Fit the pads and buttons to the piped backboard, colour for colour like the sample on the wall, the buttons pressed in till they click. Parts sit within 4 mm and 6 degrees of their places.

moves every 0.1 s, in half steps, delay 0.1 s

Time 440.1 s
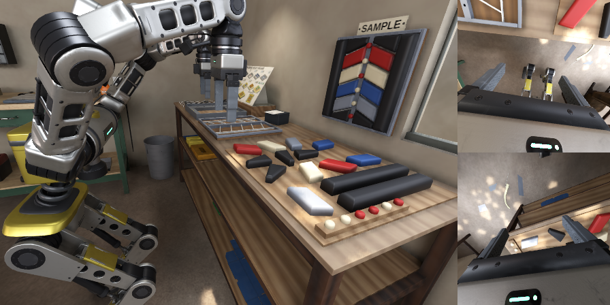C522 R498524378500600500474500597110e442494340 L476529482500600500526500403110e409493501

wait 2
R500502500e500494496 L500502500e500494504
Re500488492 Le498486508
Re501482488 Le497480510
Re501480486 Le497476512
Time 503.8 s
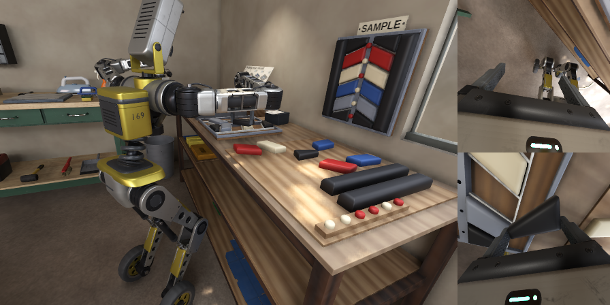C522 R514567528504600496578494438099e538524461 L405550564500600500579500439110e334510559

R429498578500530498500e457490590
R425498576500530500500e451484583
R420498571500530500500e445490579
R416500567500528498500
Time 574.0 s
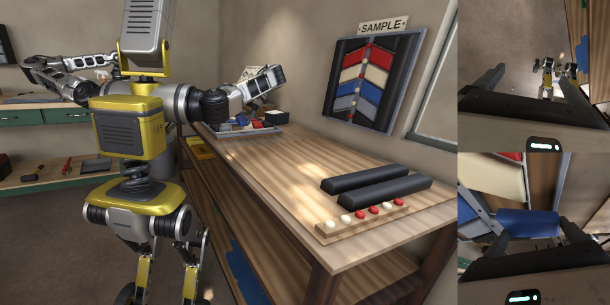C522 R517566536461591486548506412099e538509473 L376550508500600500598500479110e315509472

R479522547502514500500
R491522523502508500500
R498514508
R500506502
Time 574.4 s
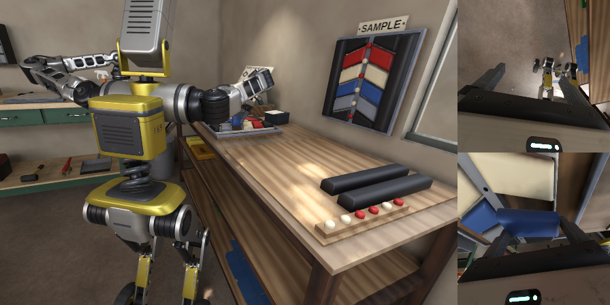C522 R513570544460591490539507408099e533512478 L376550508500600500598500479110e315509472

hold
R500502500
hold
hold
hold
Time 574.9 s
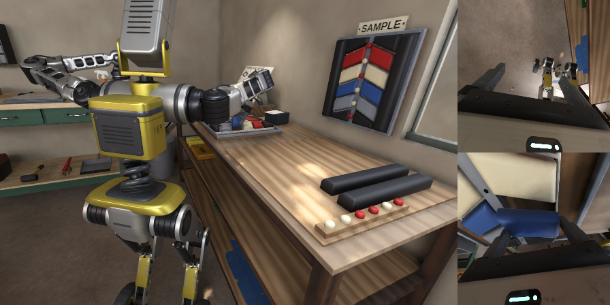C522 R513570544460591490539507408099e533512478 L376550508500600500598500479110e315509472

R502510502500502502500
R504522502
R502530502
R500530500
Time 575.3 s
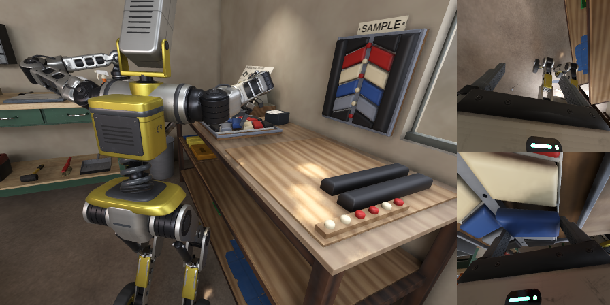C522 R513575545459591491538507408099e534514478 L376550508500600500598500479110e315509472

R500524500
R502516500
R500508500
R500504500
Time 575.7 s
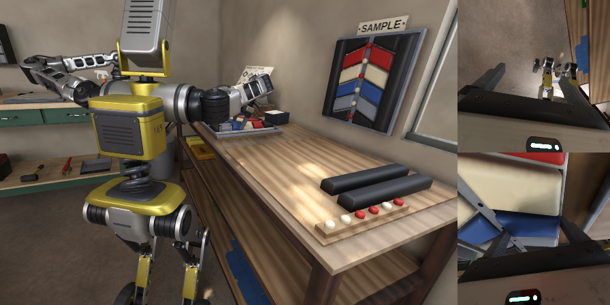C522 R513578545460591491538508408099e534516479 L376550508500600500598500479110e315509472

R500504500
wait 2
R500502500500500500511
hold
R500500500
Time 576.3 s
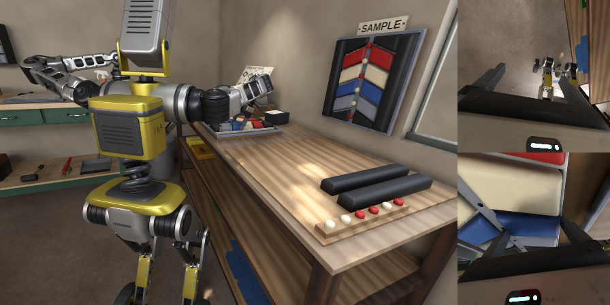C522 R513578545460591491538507408109e534516479 L376550508500600500598500479110e315509472

R500494500
R500474498
R504456492
R524454467502500496500
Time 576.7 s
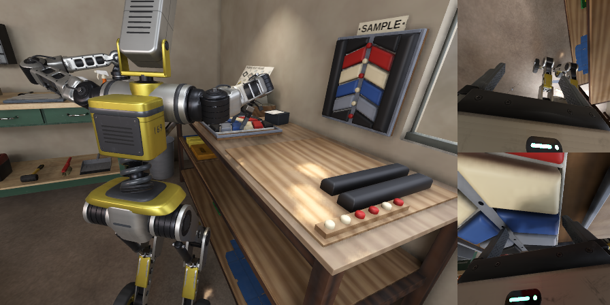C522 R513573544460591491538508408110e534514478 L376550508500600500598500479110e315509472

R544466439
R557476419502500496500
R561484414502500494500
R562486410502502494500
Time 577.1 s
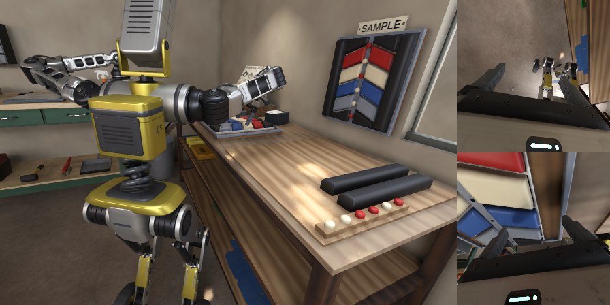C522 R525567528463593493538508408110e549507461 L376550508500600500598500479110e315509472

R562486410502500494500
R564486410502500494500e552522403
R564486410502500494500e544530402
R566486410500500494500e534530404
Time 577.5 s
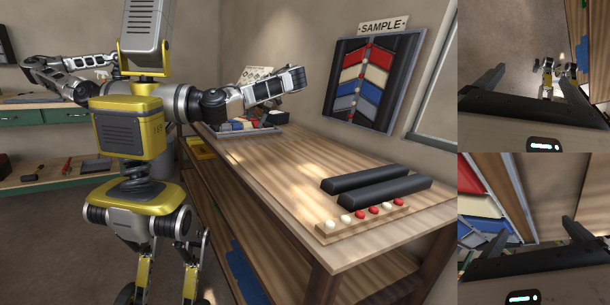C522 R536565511467594495538509408110e560510439 L376550508500600500598500479110e315509472

R564484410500500492500e526532407
R564484410502500492500e518534407
R564486410502500494500
R564486410500500494500
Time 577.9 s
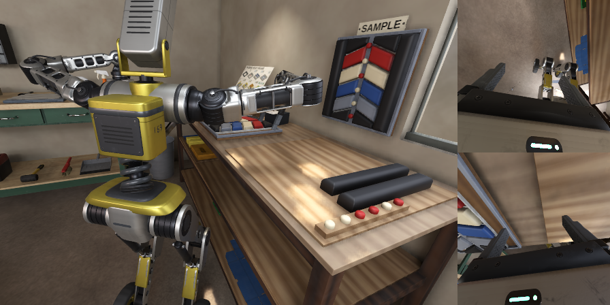C522 R550561492472596498538509408110e564518419 L376550508500600500598500479110e315509472

R564486410500500494500
R564486408500500494500
R561486412500500494500
R550488431500500494500e493530457
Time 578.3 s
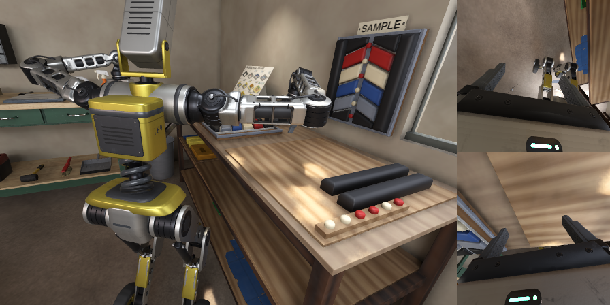C522 R563558472476597500538509408110e563531404 L376550508500600500598500479110e315509472

R535492452500500496500e492506465
R528494460e494492468
R528494462500500498500e494490470
R531492456500500496500e492488465
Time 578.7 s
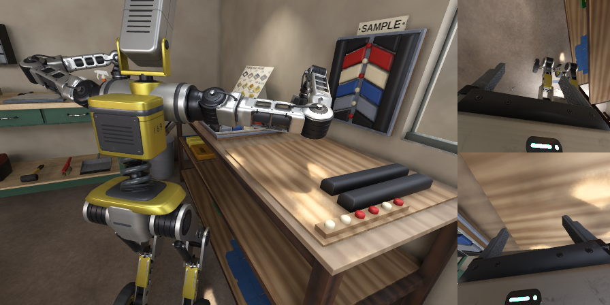C522 R571557461478598501538509408110e561531397 L376550508500600500598500479110e315509472

R544488437502500494500e485484453 Le500500500
R557486417502500494500e477480445 Le500500500
R564484410502500494500e475476444 Le500502500
R563486412502502494500e475468452
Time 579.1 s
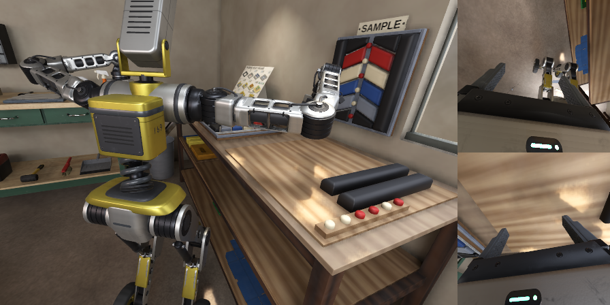C522 R583554444482598503539510408110e557526386 L376550508500600500598500479110e315509472

R561486412502502494500e473464454
R562486410502500492500e472456460
R562486410502500492500e472450466
R561484412502500494500e475448478
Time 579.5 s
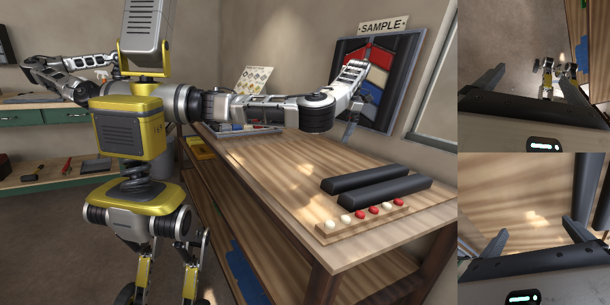C522 R595551427486599505538510408110e551517377 L376550508500600500598500479110e315509472

R563484412502500494500e479448489
R563486412502500492500e484448499
R564486410502500492500e493452512
R561486412502502492500e505472520
